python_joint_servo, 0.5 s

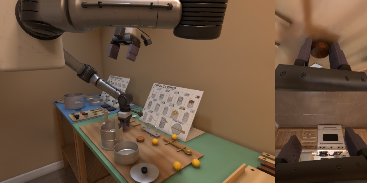R joints 79 52 -68 140 117 -104 81, 277 -196 1332, -36 0 -93, 18 -98 -7, 94. L joints 50 23 -95 79 56 -70 6, 449 111 897, -4 6 -100, -86 -51 0, 40. Torso joints 674. Base. Camera -31 -741 1331, 55 81 -21, 82 -57 -3
right.servo_j([1.377, 0.900, -1.192, 2.435, 2.044, -1.809, 1.418])
right.gripper.move(0.094)
left.servo_j([0.880, 0.401, -1.657, 1.378, 0.977, -1.213, 0.104])
left.gripper.move(0.040)
torso.move(0.674)
base.move(0.000, 0.000, 0.000)

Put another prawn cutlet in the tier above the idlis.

right.servo_j([1.376, 0.900, -1.192, 2.436, 2.042, -1.809, 1.418])
left.servo_j([1.020, 0.329, -1.716, 1.621, 1.007, -1.366, -0.062])
left.gripper.move(0.039)
